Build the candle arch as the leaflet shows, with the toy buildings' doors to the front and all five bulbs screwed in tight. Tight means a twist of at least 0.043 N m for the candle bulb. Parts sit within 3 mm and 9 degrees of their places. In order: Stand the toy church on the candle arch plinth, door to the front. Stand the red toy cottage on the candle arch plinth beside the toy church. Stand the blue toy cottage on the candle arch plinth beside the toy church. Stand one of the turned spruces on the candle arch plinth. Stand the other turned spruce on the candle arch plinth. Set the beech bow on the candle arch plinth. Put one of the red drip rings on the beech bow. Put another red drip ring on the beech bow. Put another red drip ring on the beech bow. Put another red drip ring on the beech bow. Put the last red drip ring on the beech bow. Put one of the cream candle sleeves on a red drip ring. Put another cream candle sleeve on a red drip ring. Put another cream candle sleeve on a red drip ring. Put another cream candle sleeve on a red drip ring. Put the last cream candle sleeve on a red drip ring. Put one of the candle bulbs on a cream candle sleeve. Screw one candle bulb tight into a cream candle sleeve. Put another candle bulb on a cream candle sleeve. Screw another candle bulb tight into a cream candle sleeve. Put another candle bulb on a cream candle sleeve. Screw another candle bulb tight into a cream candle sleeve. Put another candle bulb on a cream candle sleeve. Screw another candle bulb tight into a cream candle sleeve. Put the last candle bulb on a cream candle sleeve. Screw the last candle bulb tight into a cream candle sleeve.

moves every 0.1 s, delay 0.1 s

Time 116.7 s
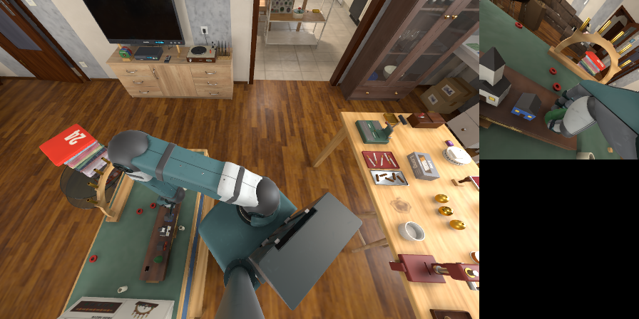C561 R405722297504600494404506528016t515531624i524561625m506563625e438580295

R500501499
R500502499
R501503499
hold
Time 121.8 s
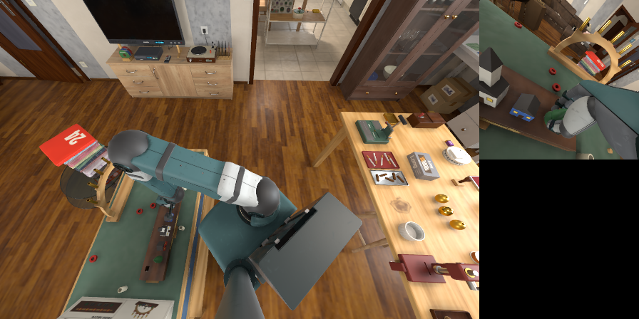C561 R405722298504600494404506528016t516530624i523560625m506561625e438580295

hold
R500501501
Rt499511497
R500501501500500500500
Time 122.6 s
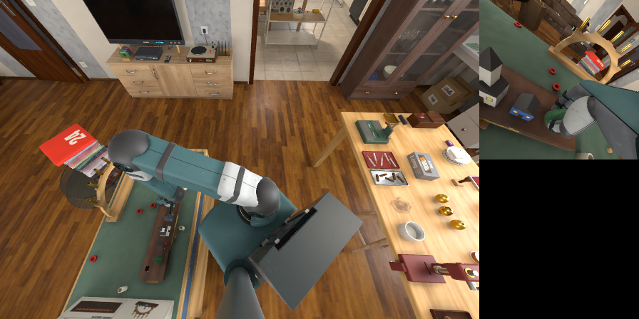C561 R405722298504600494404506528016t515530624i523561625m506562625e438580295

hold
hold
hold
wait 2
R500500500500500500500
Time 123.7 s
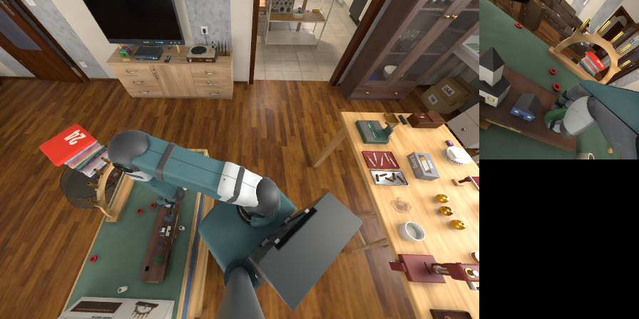C561 R405722298504600494404505528016t515531624i523561625m506563625e438580295

R501502499500500499500t500498500i500502500m500502500
Rt500496500i500504500m500504500
Rt500493500i500508500m500508500
Ri500508500m500507500
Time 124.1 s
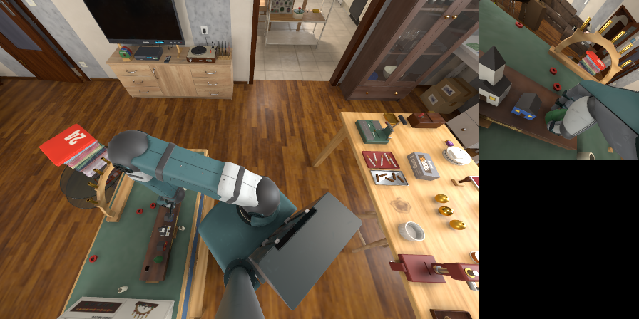C561 R405722297505600494404506528021t514528624i523563625m506565625e438580295

Rm500504500
hold
Rt501500500
hold
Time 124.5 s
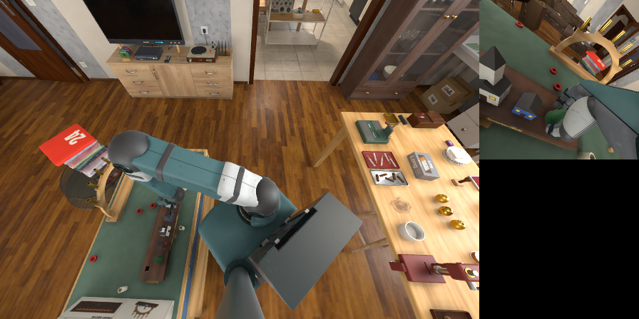C561 R405722297505600494404506528033t515523624i523571625m506571625e438580295

hold
R500486500t500497500i500503500m500503500
R500473500
R500466500
R500467500
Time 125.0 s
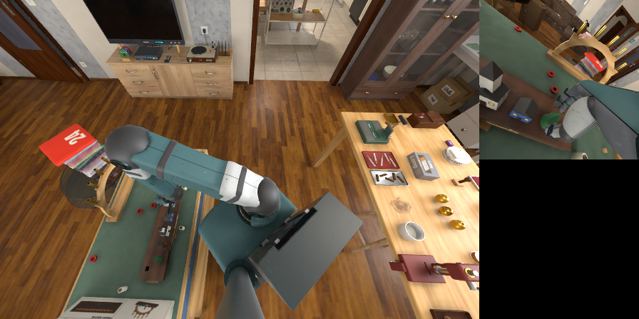C561 R405715297505600494404506528038t515521624i523574625m507574625e440575294

R497472500
R493479500500499500500
R486489499500498500500
R478498498501497501500
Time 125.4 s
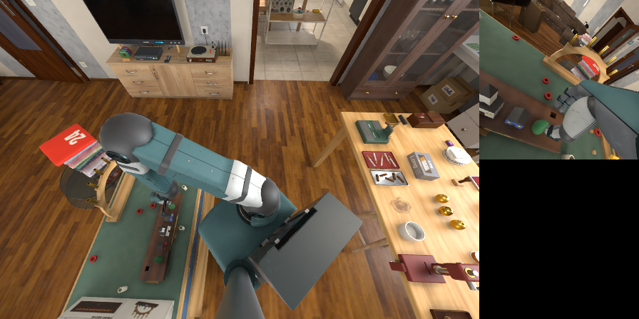C561 R403705297504600495404506527039t515520624i523574625m507574625e446565293

R469507496501496501500
R461513495501496501500
R454518494501495501500
R450522494502495502500
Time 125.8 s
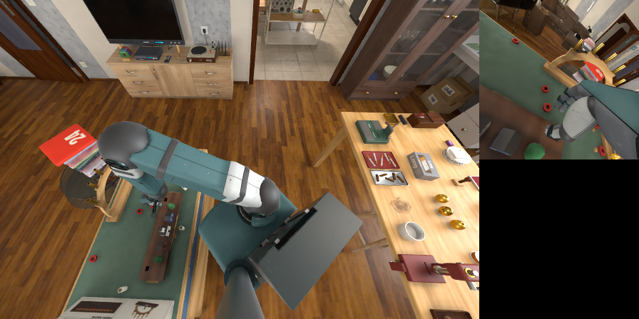C561 R390708296504600496403505522039t515520624i523574625m507574625e443569291

R450522494502495502500
R454521495502496502500
R461517495501496503500
R468515496501497503500
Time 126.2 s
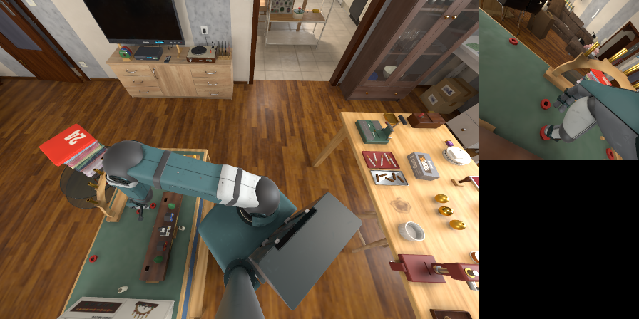C561 R370717294502600499401503515039t515520624i523574625m507574625e436583289

R476511497501498502500
R483508498
R490504499500499501500
hold
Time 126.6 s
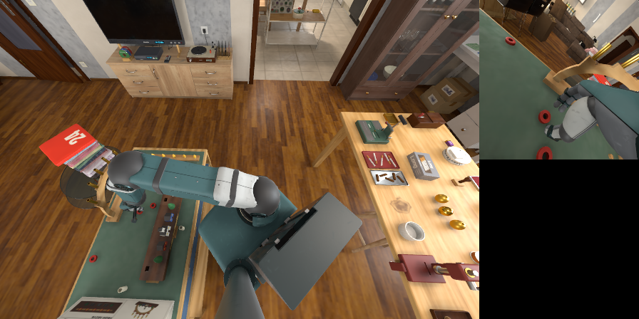C561 R361722293501600500401501513039t515520624i523574625m507574625e433592288

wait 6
R500500500500500500500
hold
R501500501
hold
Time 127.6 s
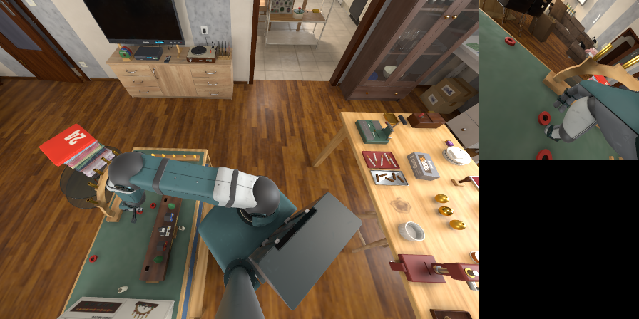C561 R360722293500600500401500512039t515520624i523574625m507574625e432592288

hold
hold
R496509500
R493519500500500499500
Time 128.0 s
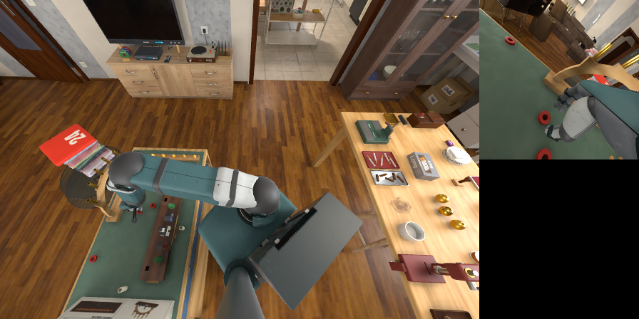C561 R360722293500600500401500512039t515520624i523574625m507574625e432592288

R492525500
R493523500
R497518500
R499514500
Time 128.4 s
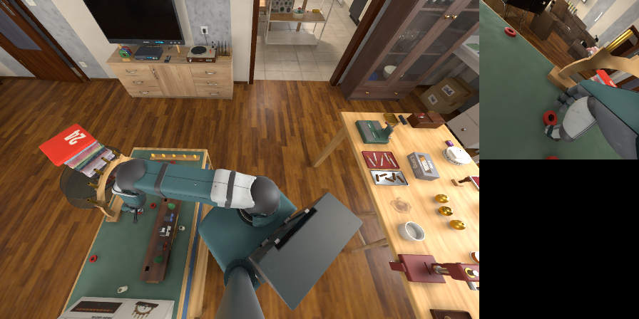C561 R357731293502600500401502512039t515520624i523574625m507574625e431601288

R500508500
hold
Ri501501501
Rm500501501
Rt500505501i500497501m500496501
R502501501t500505500i500496500
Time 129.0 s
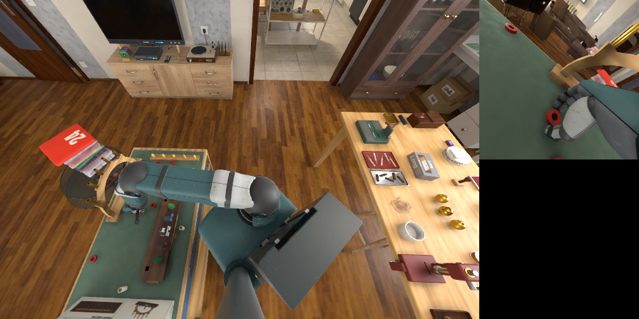C561 R357734293501600500401501512039t515520624i524573625m506574625e430605288

Rt500505500i500495500m500495500
Rt500505500i500494500m500494500
Ri500495500
Rt500501500i500494500m500495500
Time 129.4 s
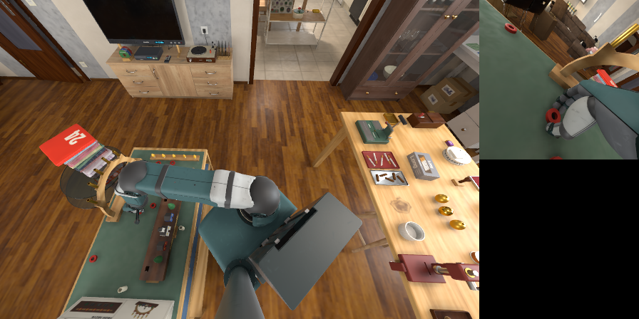C561 R357734293501600500401501512028t515525625i524569626m506568625e430605288

Rt500503499i500497499m500498499
R502502500t501508498i499497499m500497499
Rt501512497i499496498m500497498
Rt501512497i499495498m500496498
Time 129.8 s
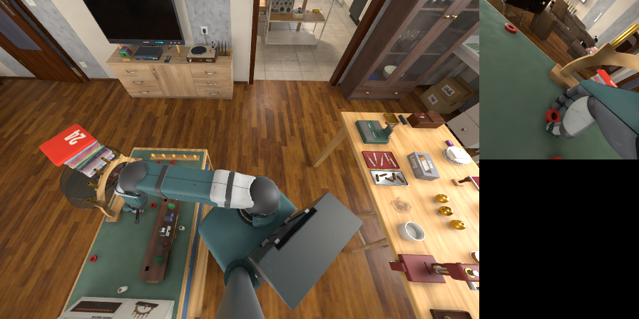C561 R357734293501600500401501512026t515526625i524568626m507566625e430605288

Ri499493498m500495498
Ri499493499
hold
Ri499494499
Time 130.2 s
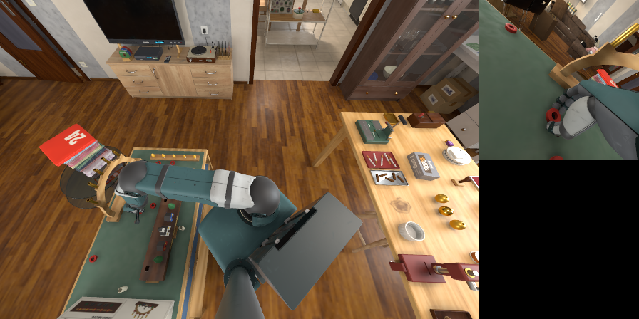C561 R357734293501600500401501512025t515527624i524568625m507566625e430605288

R501500501
R500494502
R500487505
R498484512500502500500
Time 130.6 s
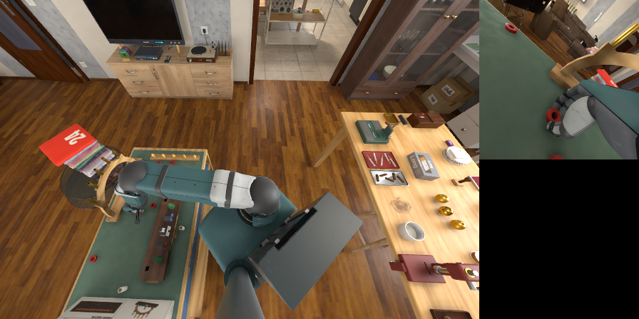C561 R358733294501600500401501512025t515527624i524568625m507566625e430604288

R498488520500504500500
R495492530500505500500
R495496536500506500500
R495499536500506500500
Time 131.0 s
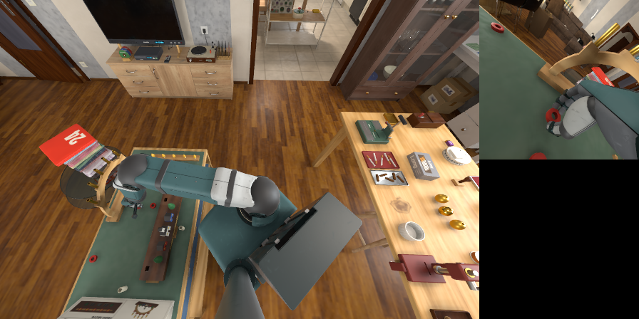C561 R356728301501600500401501517025t515527624i524568625m507566625e431600292

R496503531500505500500
R497508523500504500500
R498511515
R500513508
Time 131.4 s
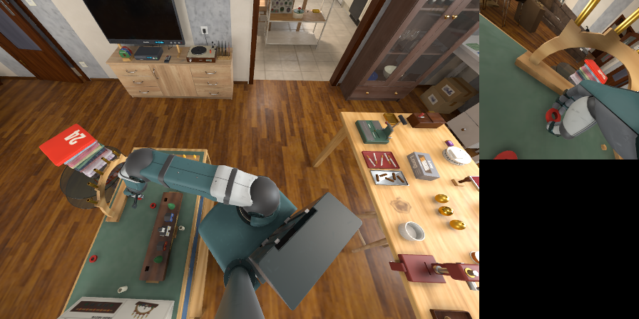C561 R354729313501600500403501524025t515527624i524568625m507566625e432604298

R500512503
R501508501
hold
hold
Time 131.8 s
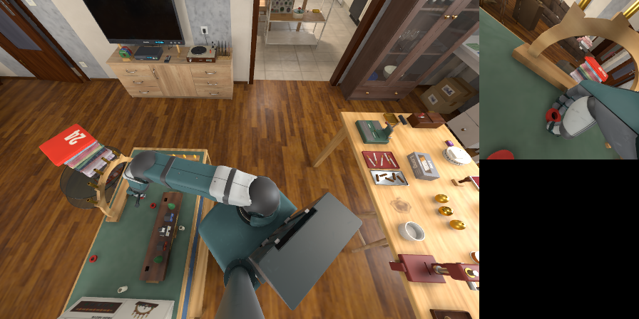C561 R354734315501600500403501525025t515527624i524568625m507566625e432609299

hold
Rt500505499i500497499m500497499
Rt500499500i500499500m500499500
Rt500498500i500502500m500502500
Rt500497500i500505500m500505500
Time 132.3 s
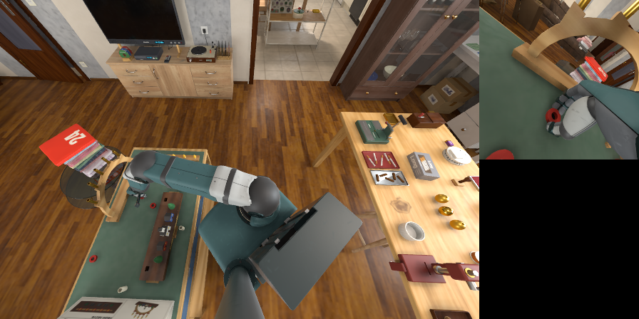C561 R354734315501600500403501525026t515526624i524568625m507566625e432609299

Rt500496500i500506500m500507500
Rt500496500i500505500
Ri500504500
hold
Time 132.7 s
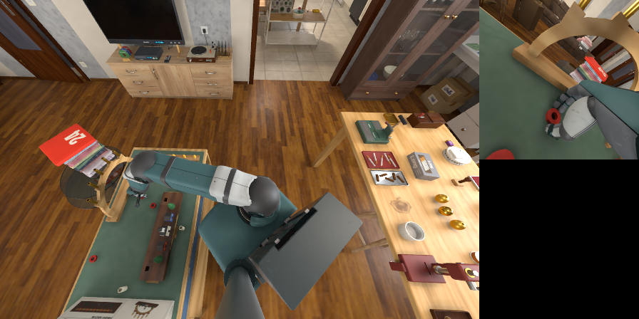C561 R354734315501600500403501525036t515522624i524573625m507573625e432609299

hold
Ri499501500
Ri499500500
hold
Ri500499500
R500494500
R500483500i500498500
R498469501
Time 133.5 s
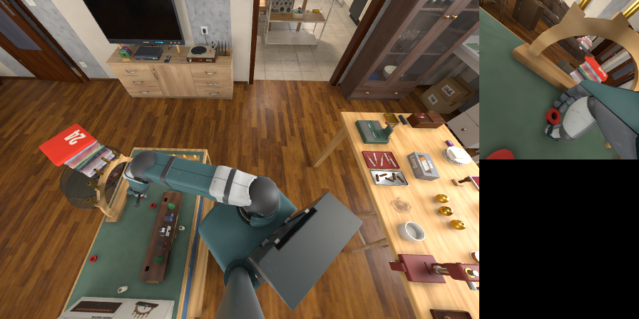C561 R355733315501600500403501525039t515521624i523575625m507573625e432608299

R495459502501499500500
R490452504502498500500
R487450504502497499500
R486448505503496499500i501500500
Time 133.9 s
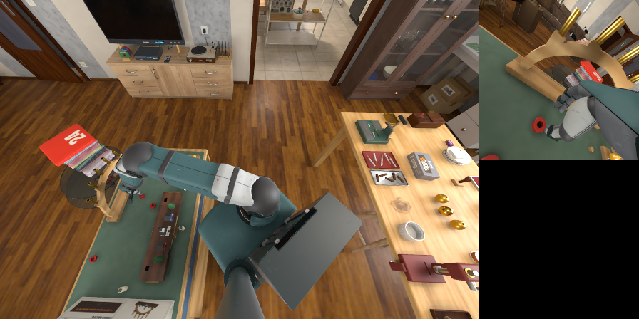C561 R352718316501600501403500524038t515520624i523573625m507573625e434596299

R485448505503496499500
R485449505503496499500
R484449505503496499500
R484450505503496500500
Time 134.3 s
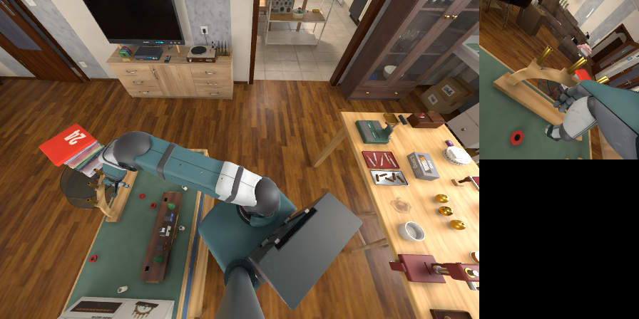C561 R346696318502600505402501518038t515520624i524573625m507573625e437584298

R485451505503496500500
R487455505503496500500
R488460504502497499500
R489468504502497499500
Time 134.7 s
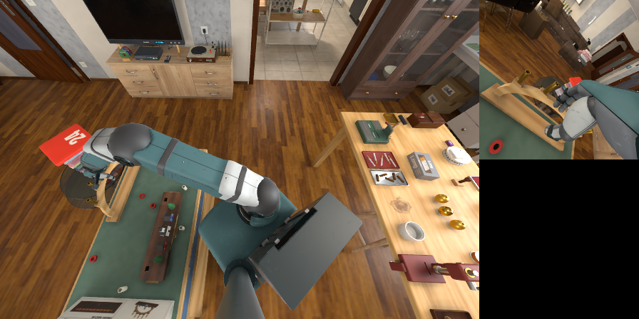C561 R340676321501600510401500512038t515520624i524573625m507573625e440576297

R489475503502497500500
R488483504503497500500
R484490505503496500500
R482496506504496500500
